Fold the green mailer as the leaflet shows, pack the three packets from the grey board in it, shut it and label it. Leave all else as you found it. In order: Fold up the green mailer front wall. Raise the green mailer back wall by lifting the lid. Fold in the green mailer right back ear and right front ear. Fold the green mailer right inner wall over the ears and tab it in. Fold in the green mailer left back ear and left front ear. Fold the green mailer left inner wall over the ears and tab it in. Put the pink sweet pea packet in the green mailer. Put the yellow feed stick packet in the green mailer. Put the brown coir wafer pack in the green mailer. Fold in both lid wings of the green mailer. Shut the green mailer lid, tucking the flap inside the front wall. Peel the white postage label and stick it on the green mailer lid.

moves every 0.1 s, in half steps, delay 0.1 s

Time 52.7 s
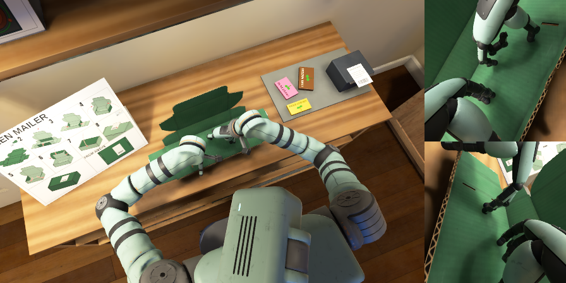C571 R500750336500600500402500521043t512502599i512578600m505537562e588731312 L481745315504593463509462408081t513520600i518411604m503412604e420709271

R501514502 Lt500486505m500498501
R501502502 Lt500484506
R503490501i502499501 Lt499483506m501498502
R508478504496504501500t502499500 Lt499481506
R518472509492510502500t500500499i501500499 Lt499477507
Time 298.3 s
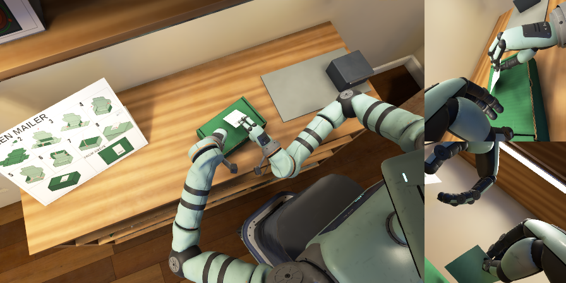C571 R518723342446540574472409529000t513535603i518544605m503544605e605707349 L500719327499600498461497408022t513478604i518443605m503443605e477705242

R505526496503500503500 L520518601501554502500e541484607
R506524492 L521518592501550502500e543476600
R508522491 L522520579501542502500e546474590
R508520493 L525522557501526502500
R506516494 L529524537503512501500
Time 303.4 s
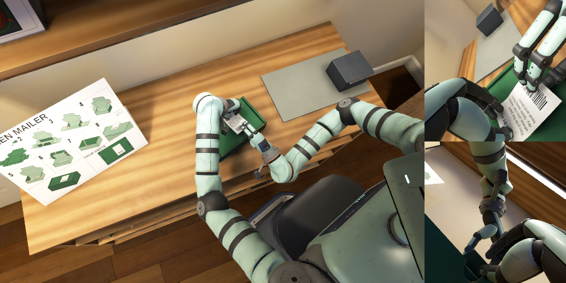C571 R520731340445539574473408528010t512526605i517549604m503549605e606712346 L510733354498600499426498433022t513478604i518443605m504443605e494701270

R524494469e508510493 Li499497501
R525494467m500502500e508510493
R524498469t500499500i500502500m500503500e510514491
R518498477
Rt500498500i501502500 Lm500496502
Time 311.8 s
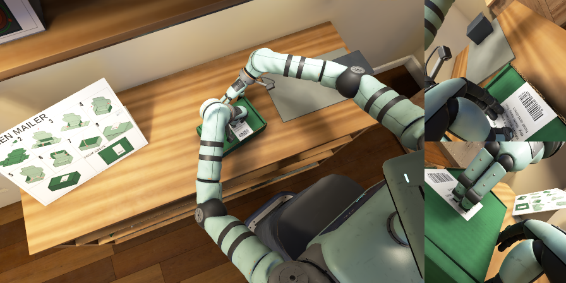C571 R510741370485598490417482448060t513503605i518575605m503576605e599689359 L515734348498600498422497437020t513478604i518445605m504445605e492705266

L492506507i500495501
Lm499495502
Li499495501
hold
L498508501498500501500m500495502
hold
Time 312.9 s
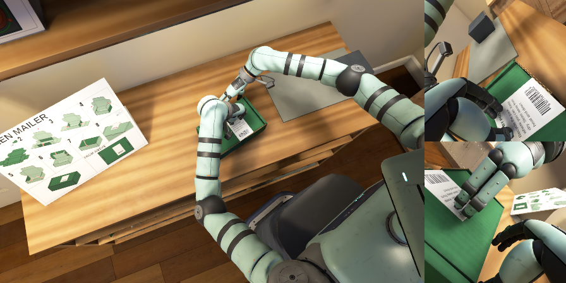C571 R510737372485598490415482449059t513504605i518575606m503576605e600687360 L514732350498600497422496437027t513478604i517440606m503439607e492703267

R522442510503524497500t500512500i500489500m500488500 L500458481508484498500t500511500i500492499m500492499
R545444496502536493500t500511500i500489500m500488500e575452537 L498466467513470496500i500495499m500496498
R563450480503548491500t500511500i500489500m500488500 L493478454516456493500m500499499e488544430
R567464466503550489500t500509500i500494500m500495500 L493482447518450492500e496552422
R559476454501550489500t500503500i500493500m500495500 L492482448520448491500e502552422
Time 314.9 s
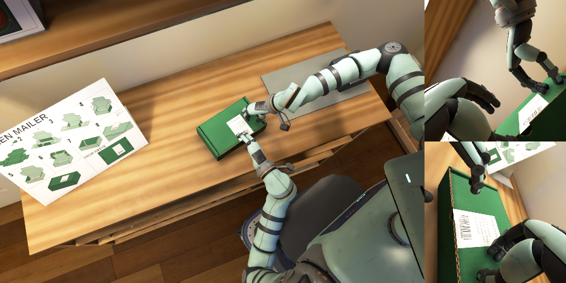C571 R529734351499600500403499524022t513522605i518556605m504556605e620674369 L520728327460571558540570441045t513489604i517432605m503432605e526737220

L499498498
Ri500502501
Lt500502501i500497501m500504499
Lt500509501i499490501m500515491
Rm500502502 Lt500516500i497484500m501527476
Lt500518499i496483498m502527464
Rt499501500 Lt500514498m501515469
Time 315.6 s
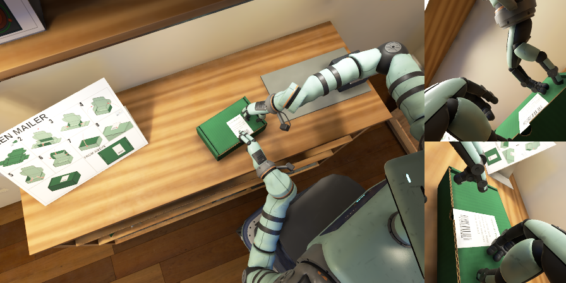C571 R529734351499600500403499524021t513522605i518556605m504556605e620674369 L520728327460571558540570441054t513503605i515416606m504458583e526737220

Lm501505481
Rt499502499
Rm500503502 Lm500501496
Ri500503501 L500498500t500498501i499502501
Rt500499500 L499500503t500492501i499508501
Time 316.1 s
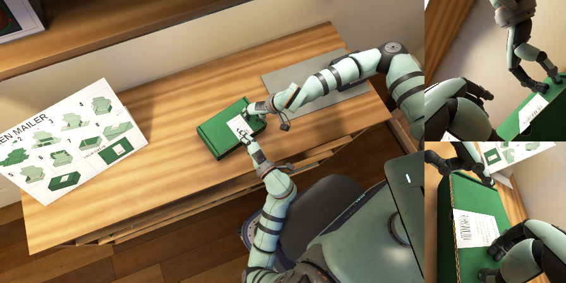C571 R529734351499600501403499524019t512524604i518555605m504555605e621674369 L520728327460571558540570441060t513510603i513412604m505464563e526737220

Rm499504502 L499502504t500489498i499511496
L498502507t500488494i500512491
Ri501504501 L496502508i500511487
L496504508i501508490
Rm500504502 L497506509t497502492i500503494
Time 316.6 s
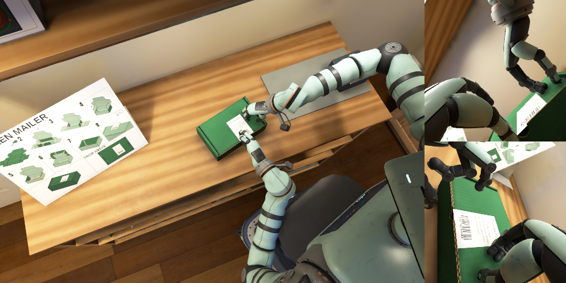C571 R529734350499600500403499524021t512523604i518556605m503556605e621674369 L520730329460571558540570441032t514491605i513431593m505464562e525737221

L497506509i500502498
Rm500505502 L496504508t499501488
L496504508t499499493
L499504509503502501500t500497495
Ri500504501 L499504509t500497498
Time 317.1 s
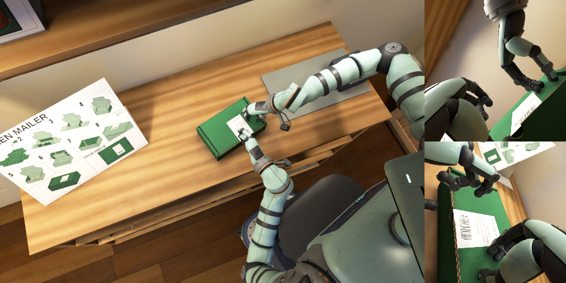C571 R529734351499600500403498524021t512523604i518556605m503556605e621674369 L519731331460570559539571442031t513492592i513432591m505464562e525737223

L495506510500500500500t500496500i501505499m500500499
Rm500505502 L493506511t500501500i500500501m501500500
L493508511t500498499i500502500
L496504508t500500499i499497501
Lt500499499i500498500
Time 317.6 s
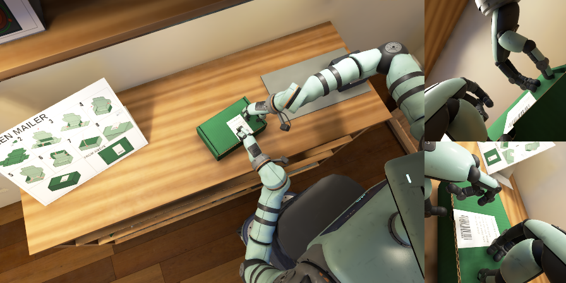C571 R529734350499600500403499524021t512522604i518556605m503556605e621674369 L518734334460570559539571442027t513489591i513434591m506464562e524737225

hold
Rm500506502
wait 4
Rm501506502 L497500499
hold
hold
L498498501
hold
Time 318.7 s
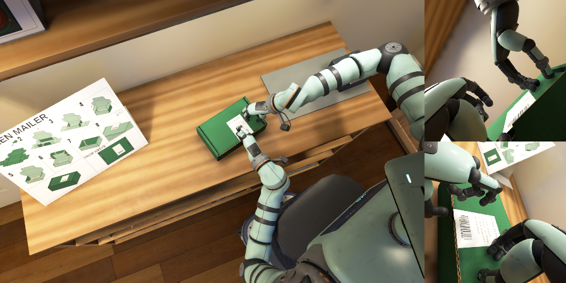C571 R529734350499600500403499524022t512522604i518556605m504557605e621674369 L517734334460570559539571442028t513489591i513432592m506464562e524737225

hold
R502514499m500505502 L499500504
R500516500 L497502509
L495502510
R502516499i499504501 L494500508
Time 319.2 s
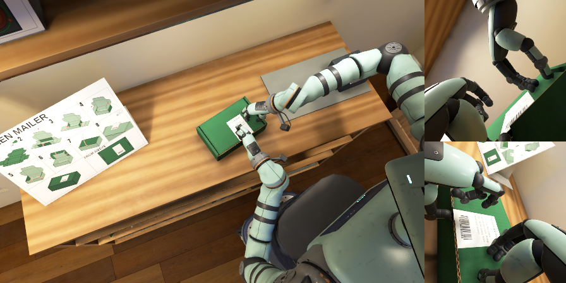C571 R529734351498600500403498524021t512522604i518556605m504556605e621675369 L517734336460570559539571442028t513489591i513432592m506464562e524737227

L494498508
L494498506
hold
L496500506
hold
Ri501503500m499504502
hold
Ri501502500 L497500505500500500500
Rt501501500i501500500m500502502
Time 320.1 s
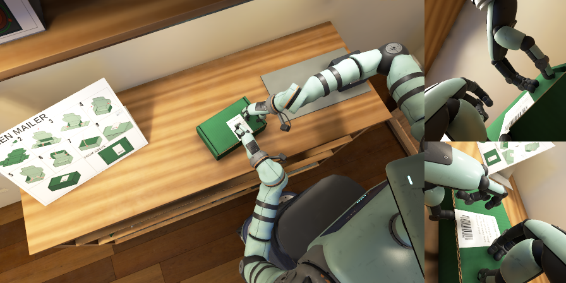C571 R529734350498600501403498524023t512522604i518558605m503557605e621675369 L516734337460571558540571441029t513490591i513432592m506464562e524737227

Rt501509498i500495499m500498500 L497498505t501498499
Rt502516496i500489498m500495499 L496496506
Rt502520493i499487496m500494498 L496494506
Rt501513496i500488497 L497492505
Rt499487503i500506502m500504502 L501492502
Rt499483505i501511504m500506504
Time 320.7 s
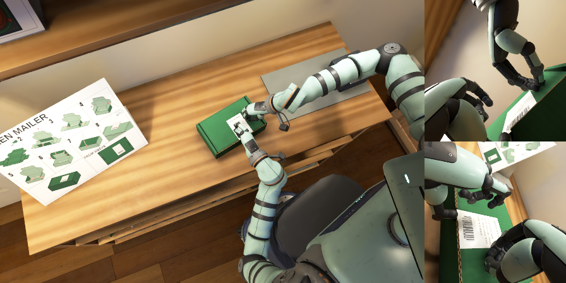C571 R529735351499600500403499524000t514539599i517548602m503552602e620675369 L516734338461571558540570441028t514489590i513432592m506464562e524737228

Ri501512504m500507504
Rt499489503i501513504m500507504 Lt500499500
Rt499491502i501513503
Rt499491502i501514503m500506504
Rt499492501i500514502m500507503 Lt500499499
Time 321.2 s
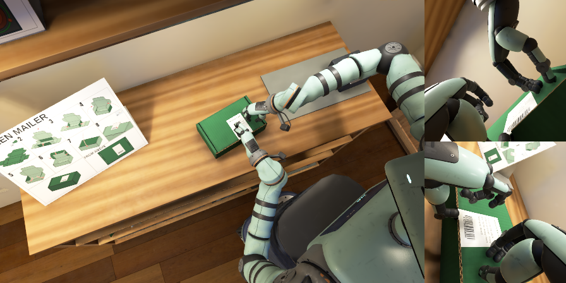C571 R529734351499600500403499524016t513525604i518552605m503555604e621674369 L516733338460571559539571441028t513489591i513432592m506464562e523736228

Rt499492501i500514502
Ri500514502m500508503 L500494500
L498492501
Ri500513502 L498492501t501500499
Ri500514502m501508503 L497494499e495500504
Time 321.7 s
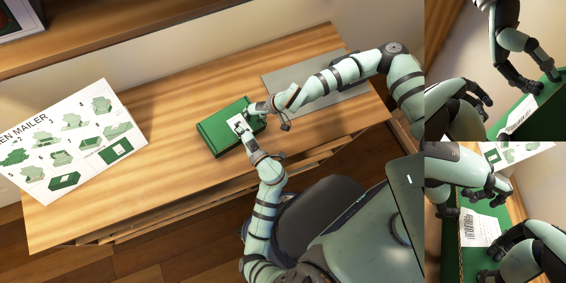C571 R530734350499600500403499524023t512520605i518555605m503555605e621674369 L516732338460571559539571441028t513488590i513432592m506464562e524736229

Rt500497501 L497494499e492500502
Rt500498501 Lt500501500
Rt500499501m500508504
Ri501513501m500508503
Rt500499500i501513501
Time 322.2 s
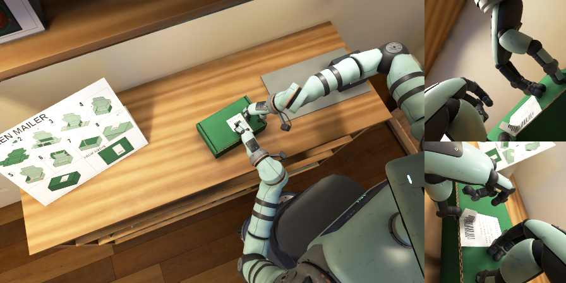C571 R530734350499600500403499524025t512520605i518558606m504556605e621674369 L516732338460571559539571441028t513488590i513432592m506464562e523736229

Rt500501500i501511501
Rm500509503
Ri501508501
Rt500502499
Ri500507501m499509503 L496500501
Rt500503499i500506501 L494500502
hold
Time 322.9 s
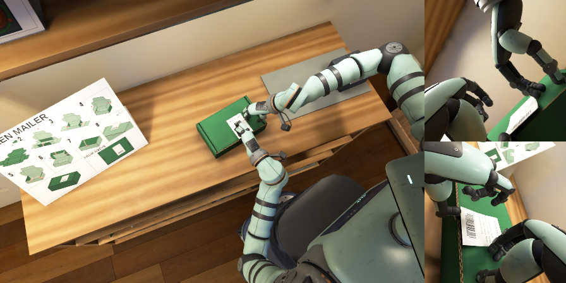C571 R530734350498600500403498524024t513521605i518560606m504556605e621675369 L516732338460571559539571441028t513489590i513432592m506464562e522736229

Ri501505501
Ri501505501
Ri501504501
Rm499510502 L498498501500502500500
Ri501503501 L499494503499506498500
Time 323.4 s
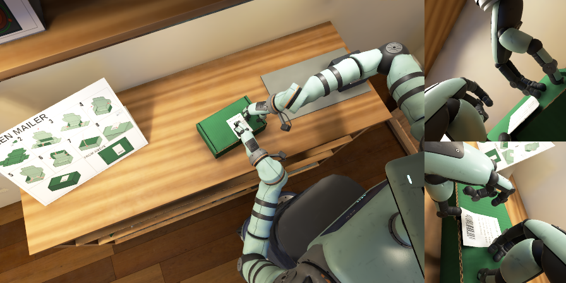C571 R529734350498600500403498524022t513523604i518559606m503556605e621675369 L516732338461571559539571441028t513489590i513432592m506464562e522736229

L499490504499506498500
Ri501503501 L497490505500506500500
Ri500503501m500508503 L497490505
Ri500502501 L497492505
Rm500507503 L498492507
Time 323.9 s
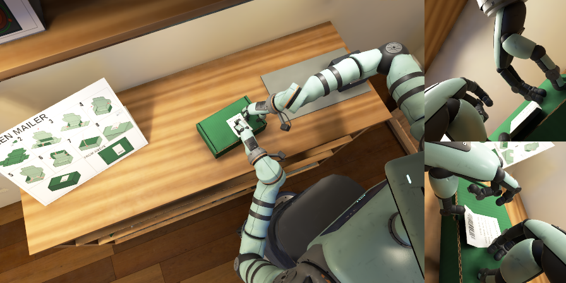C571 R529734351498600500403498524023t513523604i518558606m503558605e621675369 L516730339464571560537571439028t513489590i513432592m506464562e520736230

L501492508
Ri500502500 L501494508
Ri500501500m501506502 L499494509
L499494509
Rm501506503 L501494508
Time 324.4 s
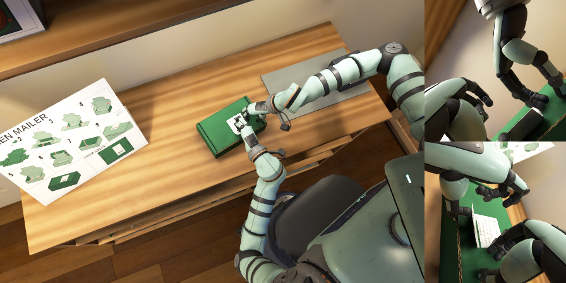C571 R529734351498600500403498524022t513523604i518557605m503557605e621675369 L516728341463571560537571439028t513489590i513432592m506464562e520735233

L499496504
hold
Ri500501500
Rt500499500m500506503 L500498500
Ri499500500
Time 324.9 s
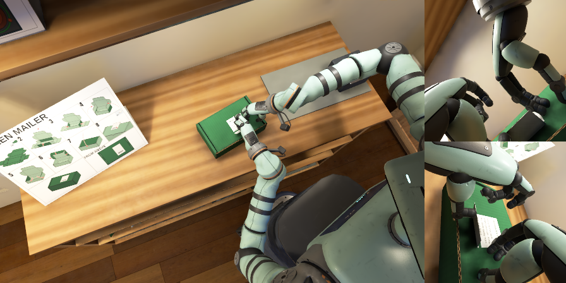C571 R529734351498600501403498524022t513522604i518557605m503557605e621675369 L516728342463571560537571439028t513489590i513432592m506464562e520735233

L498498501497500497500
Ri499500501 L497502503489500493500e494496513
L497504505484500490500e483490520
Rm501505504 L496504506480500490500e479488526
Rm501505503 L496504506477500488500e480488530
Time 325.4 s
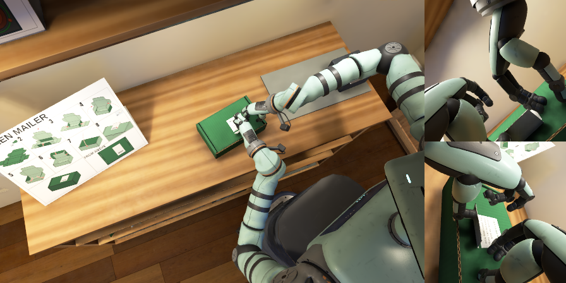C571 R529734351498600501403498524023t513522604i518557606m503557605e621675369 L515729343468579552541561432028t513489590i513432592m506464562e518733237

Ri500499500 L498506507479500486500e481488531
L498506507479500486500e483486531
L496504506479500488500e483484531
L496504506479500488500e482482529
L497504503482500489500e481482527
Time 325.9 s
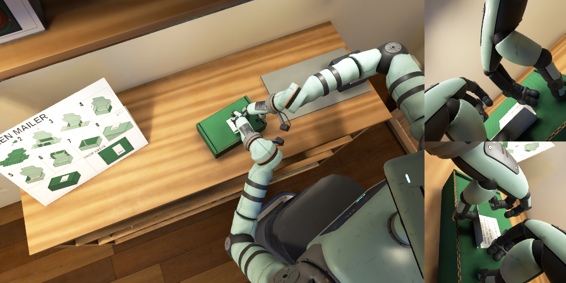C571 R529734351498600501403498524022t513522604i518556606m504556605e621675369 L515732344479592535548540422028t513489590i513432592m506464562e512729246

L498502501487500494500t500499500i500502499e481486519
Lt500494499i501507498m499500499
L501500497t500496500i500504500m499500500e486494502
L503500495t500496500i500504500m500500499e483492499
L503500495t500501501i500501501m500500501e487494500
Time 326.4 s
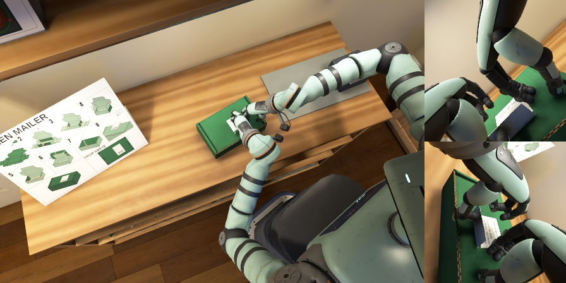C571 R529734351498600501403498524022t513522604i518556606m504556605e621675369 L515733344482594529549535420022t513484590i514437591m505464562e508727248

L503500495499500498500t501498500i500502500e496498499
Ri500500499 Lt501498500i501503500e499502498
L501500496t501497500
L503500495t500496500i500504500
Rt500501500m500506503 Lt500496500
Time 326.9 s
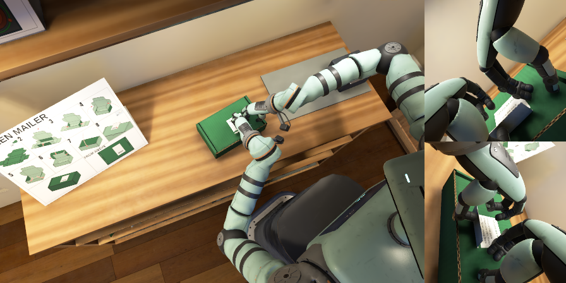C571 R529734351498600501403498524022t513522604i518556605m504556605e621675369 L516733343482594529549534420017t514482590i514441591m505464563e508727247

L503500497i500504501
Ri500500501 L503500495t500497500
L503500495i501505500
L501500496t501497500
L501500496t501497500i501505500
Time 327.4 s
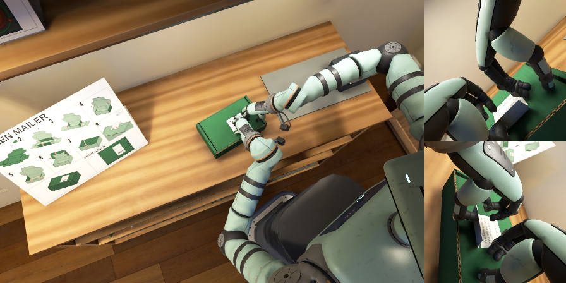C571 R529734351498600501403498524021t513523604i518556605m504557605e621675369 L516733342482594529549534420010t514477591i515446592m505464563e508728246

L503500495t500497500i500505500
L503500495t500497500i500505500
Ri500501500 Lt500497500i500505500
L501500497t500497500i500505500
Rm499505503 L503500495t500497500i501505500
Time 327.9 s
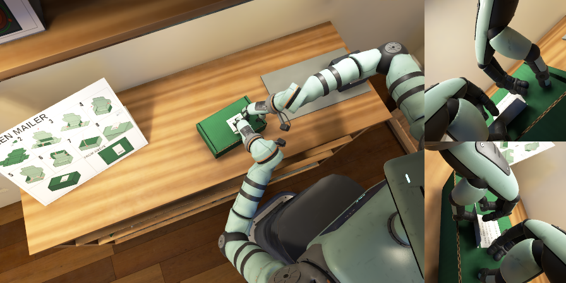C571 R529734351498600501403498524021t513523604i518556605m504557605e621675369 L517734341482594529549534420002t515473591i515453592m505464563e509728245

Rt500499500 Lt500496500i501505500
Lt500496500
Lt500496499i500502499
Lt500495499
hold
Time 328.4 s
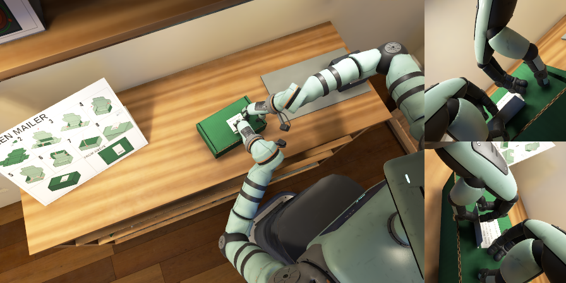C571 R529734351498600501403498524021t512522604i518556605m503557605e621675369 L517734340483594529549534420000t514468591i516457592m505464563e509728245

Rm500505504 Lt500495500
Rt501500501 Lt501498499i501503498
Ri500502501 Lt501493495i502509494m500500498
Lt502488491i503514490m500500497
Lt502486490i503514489
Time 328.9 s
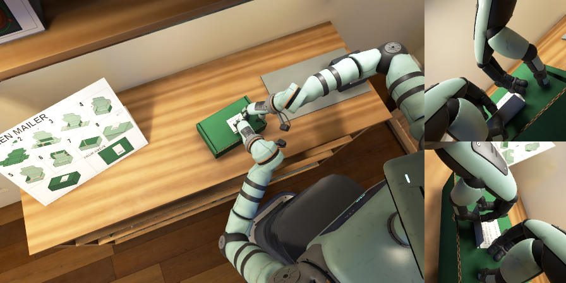C571 R529734351498600501403498523021t513522605i518557606m503556605e621674369 L517734340482594529549534420000t515467590i516457591m505464561e509728245

Ri500501500 Lt502486491i503514490m500500497
L499498498501500502500m500500497
L499496498503500503500
Rt500499499m500506503 L502494499505500503500m500500497
L501494497505502503500
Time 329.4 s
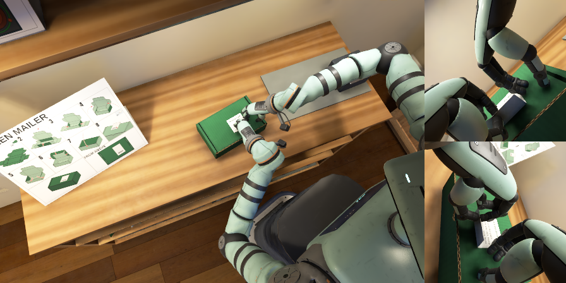C571 R529734351498600501403498523022t513522605i518557606m503556605e621674369 L517733340481593531548537421000t515467590i516458592m505464557e508728244

L499494498506502504500
Ri500499500 L500494500506500504500m500500498
Ri500499500 L500494500505500503500
Rt500501501m501506503 L499496498504500501500
L499498498503500501500m500499498
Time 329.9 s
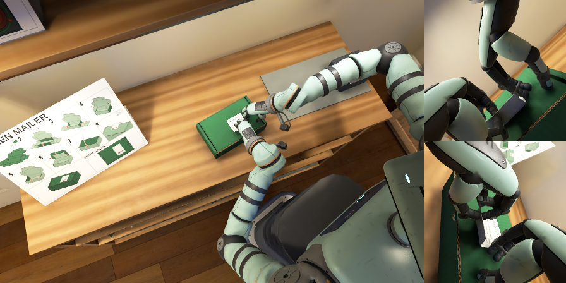C571 R529734351498600501403498524022t513522604i518557605m503556605e621675369 L517732340478591536547542422000t515467590i516458592m505463554e507728243

Rt500501500 L500498500
hold
hold
Rm500506503
hold
L502498499
